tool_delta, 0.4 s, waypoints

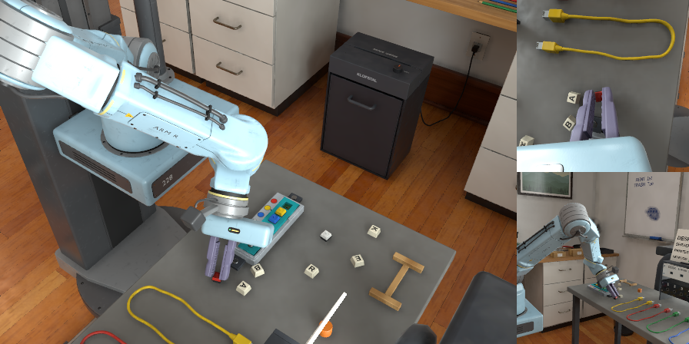R -69 684 497, -19 74 -64, -96 0 29, 11. Camera 1529, 0 69 72, 100 0 0

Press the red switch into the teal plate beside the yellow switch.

R503487450495499505495
